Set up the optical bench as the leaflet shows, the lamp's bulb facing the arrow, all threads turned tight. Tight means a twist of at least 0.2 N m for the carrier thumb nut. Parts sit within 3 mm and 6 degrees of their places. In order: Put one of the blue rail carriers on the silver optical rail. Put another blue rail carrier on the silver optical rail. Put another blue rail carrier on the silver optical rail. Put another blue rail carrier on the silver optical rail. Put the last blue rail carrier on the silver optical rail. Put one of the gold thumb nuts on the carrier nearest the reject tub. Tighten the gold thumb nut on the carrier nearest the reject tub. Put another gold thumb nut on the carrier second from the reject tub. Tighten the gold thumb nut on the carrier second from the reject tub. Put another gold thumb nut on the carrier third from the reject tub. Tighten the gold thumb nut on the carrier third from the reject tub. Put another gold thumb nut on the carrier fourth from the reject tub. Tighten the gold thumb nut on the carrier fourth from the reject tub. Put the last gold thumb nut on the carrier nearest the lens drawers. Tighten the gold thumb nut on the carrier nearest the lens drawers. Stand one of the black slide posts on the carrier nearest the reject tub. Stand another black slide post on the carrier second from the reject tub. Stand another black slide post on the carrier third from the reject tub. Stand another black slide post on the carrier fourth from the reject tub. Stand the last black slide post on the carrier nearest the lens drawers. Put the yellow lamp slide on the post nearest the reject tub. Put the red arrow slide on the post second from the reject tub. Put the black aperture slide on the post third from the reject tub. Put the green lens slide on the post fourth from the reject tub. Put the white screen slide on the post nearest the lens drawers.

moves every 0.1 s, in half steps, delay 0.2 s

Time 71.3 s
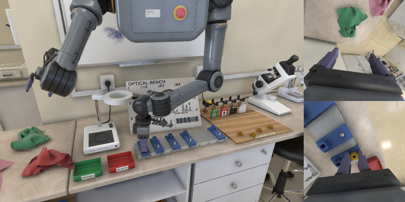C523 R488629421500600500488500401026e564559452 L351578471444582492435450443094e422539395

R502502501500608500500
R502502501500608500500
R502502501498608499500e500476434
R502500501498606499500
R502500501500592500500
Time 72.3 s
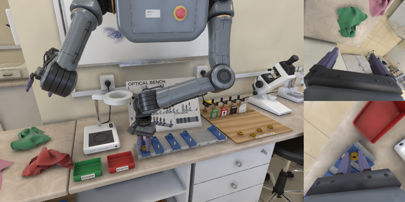C523 R488629421500600500407500536028e562548421 L351578471444582492435450443094e422539395

R496500501
hold
R500500500500500500500
hold
hold
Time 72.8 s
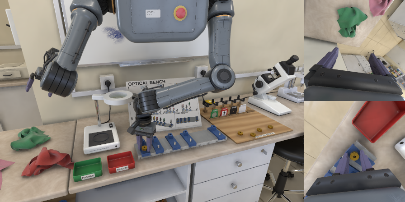C523 R488630421500600500407500536035e562548421 L351578471444582492435450443094e422539395

hold
R498500499500470500500
R498500499500436500500
R499500502500412500500e504524551
R500500500500398500500
R502502501500392500500e502528567
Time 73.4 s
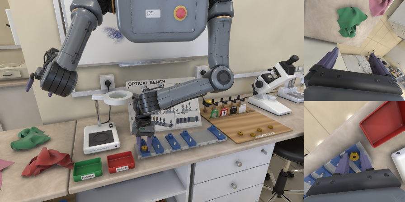C523 R488629421500600500400500494035e563552427 L351578471444582492435450443094e422539395

R500500500498392499500
R499500502498392499500
R500500500500392500500
R501500498500392500500
R500500500498390499500
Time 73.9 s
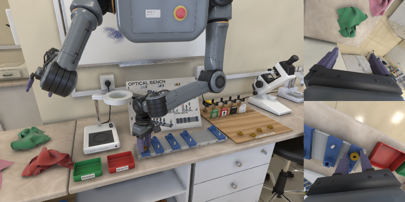C523 R488630421500600500454500411035e563558446 L351578471444582492435450443094e422539395

R500500500498392499500
R500500500500392500500
R498500499499392502500
R498500499498392499500
R500498500498394499500
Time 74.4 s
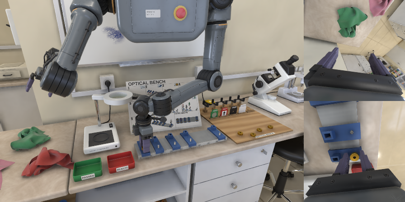C523 R488630421500600501555501417035e565560458 L351578471444582492435450443094e422539395

R500500500498394499500
R500500500498392499500
R500500500499392502500
R500500500499392502500
R500500500500392500500
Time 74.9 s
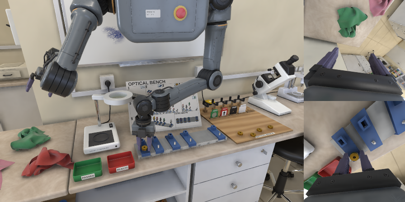C523 R488630421500600500600500505035e567560463 L351578471444582492435450443094e422539395

R499500498498392499500
R498500499498392499500
R500500500500392500500
R500500500500392500500
R500500500500392500500e487498503
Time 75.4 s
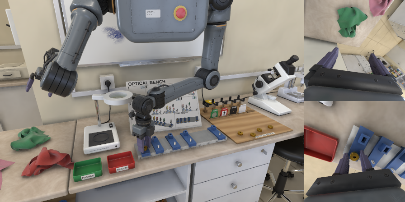C523 R488630421500600500545500589035e564560466 L351578471444582492435450443094e422539395

R500500500500392500500
R502500499500392500500
R500500500501394498500
R498500501501408498500
R498500499498428499466
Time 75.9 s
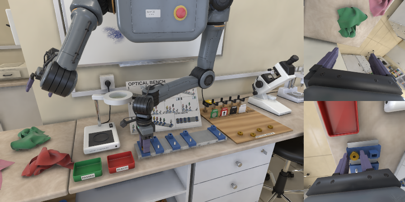C523 R488630421500600501445499584035e557559468 L351578471444582492435450443094e422539395

R500500500498460499500
R500500500501488498500
hold
R501500498500500500500
hold
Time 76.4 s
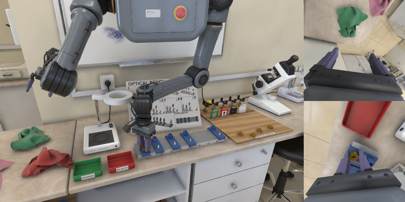C523 R488630421500600500420500560026e553559469 L351578471444582492435450443094e422539395

hold
hold
R500500500500532500500
R500500500500566500500
R500500500500588500500
R500500500500602500500
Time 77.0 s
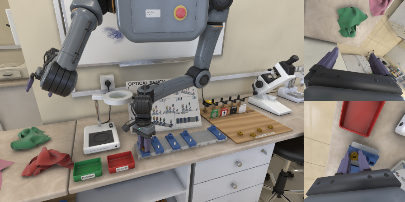C523 R488630421500600500437500578026e556559468 L351578471444582492435450443094e422539395

R500500500500608500500
R498500499500608500500
R500500500500608500500
R499500502500610500500
R499500502500610500500
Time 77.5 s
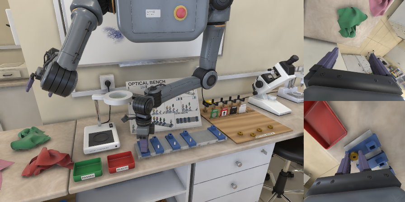C523 R488630421500600500532500595026e563560466 L351578471444582492435450443094e422539395

R499500502500608500500
R499500502500608500500
R499500502500608500500
R499500502500608500500
R499500502500608500500e504500478
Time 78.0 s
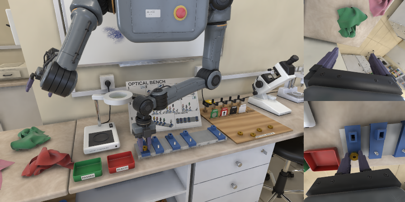C523 R488630421500600500598500519026e566560464 L351578470444582492435450443094e422539395

R499500502500608500500
R499500502498608499500
R499500502498608499500
R499500502500608500500
R502500501501608498500
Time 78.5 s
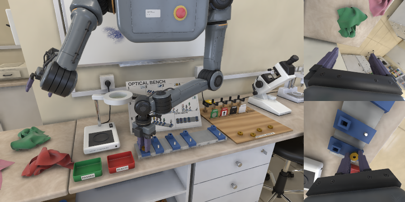C523 R488630421500600500566500425026e566560458 L351578471444582492435450443094e422539395

R502500501500610500500
R500500500500608500500
R500500500498608499500
R500500500498608499500e495488436
R500500500500608500500
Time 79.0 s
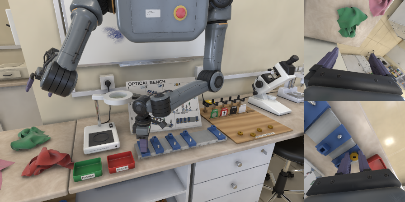C523 R488630421500600500477500403026e564559451 L351578471444582492435450443094e422539395

R500500500500608500500
R500500500498608499500
R500500500500608500500
R500500500500606500500e498472439
R500500500500592500500
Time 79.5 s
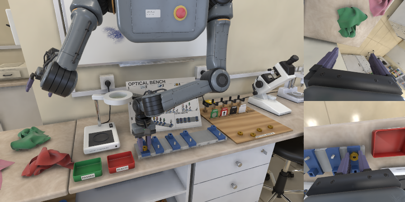C523 R488630421500600500402500481026e562552428 L351578471444582492435450443094e422539395

R500500500500574500510
R500500500500542500508
hold
hold
R500500500500500500500
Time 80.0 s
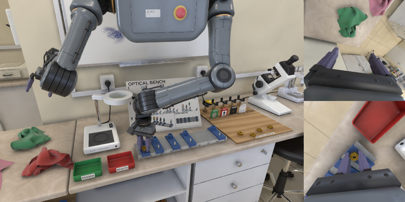C523 R488630421500600500407500536026e562548420 L351578471444582492435450443094e422539395

hold
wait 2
R500500500500468500500
R500500500500436500500e506522537
R500500500500414500500
R501500502500398500500
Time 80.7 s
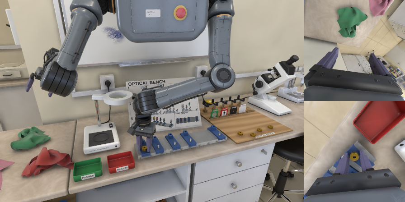C523 R488630421500600500402500520034e562550424 L351578471444582492435450443094e422539395

R500500500498392499500e504528566
R500500500498392499500
R499500502500392500500
R500500500500392500500
R501502498498390499500
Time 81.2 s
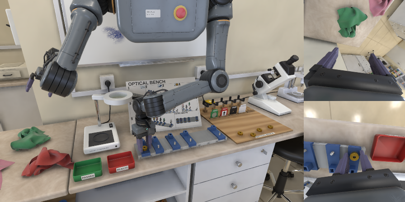C523 R488630421500600500429500429034e563557441 L351578471444582492435450443094e422539395

R500500500498392499500
R500500500500392500500
R500500500500392500500
R500500500498392499500
R500498500498392501500
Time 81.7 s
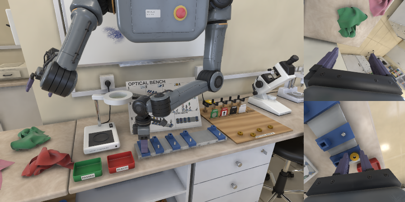C523 R488630421500600501526501404034e565559456 L351578471444582492435450443094e422539395

R500500500498392501500
R500500500500392500500
R498500499500392500500
R498500499498392499500
R500500500498392499500
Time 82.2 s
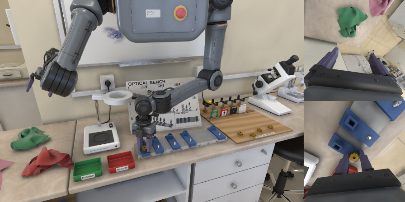C523 R488630421500600501597500475034e566560462 L351578471444582492435450443094e422539395

R500500500500392500500
R500500500500392500500
R500500500498392499500
R500500500498392499500
R500500500500394500500
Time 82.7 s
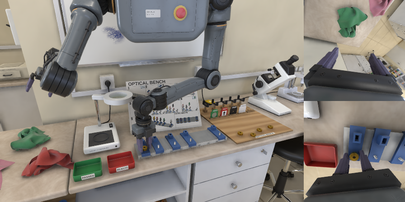C523 R488630421500600500570500571034e565560465 L351578471444582492435450443094e422539395

R498500499500392500500e486498504
R498500499498392499500
R502500499498392499500
R500500500500394500500
R498500499500408500500
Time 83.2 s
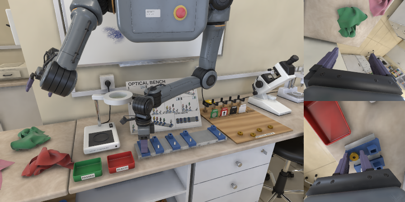C523 R488630421500600500474500596034e560559468 L351578471444582492435450443094e422539395

R500500500500428500466
R502500501501460498500
R500500500501488498500
hold
R500500500
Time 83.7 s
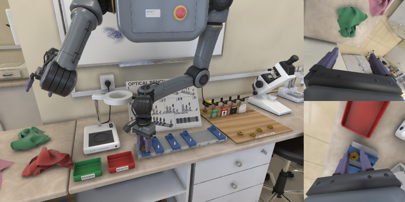C523 R488630421500600500420500560034e553558469 L351578471444582492435450443094e422539395

hold
hold
hold
R500500500500530500500
R500500500500564500500
R500500500500588500500
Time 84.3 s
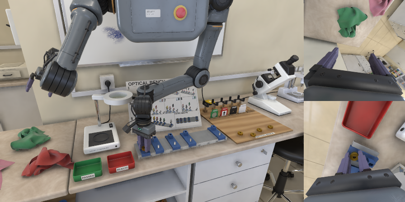C523 R488630421500600500426500568026e554559469 L351578471444582492435450443094e422539395

R500500500500602500500
R500500500500608500500
R500500500500610500500
R500500500500610500500
R500500500500610500500
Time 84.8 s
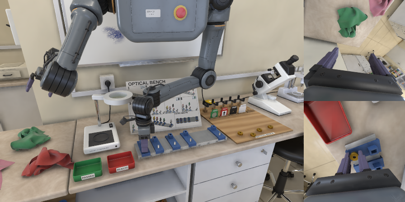C523 R488630421500600500512500599026e562559466 L351578471444582492435450443094e422539395

R500500500500610500500
R500500500500610500500
R500500500500608500500
R500500500500608500500
R500500500500608500500
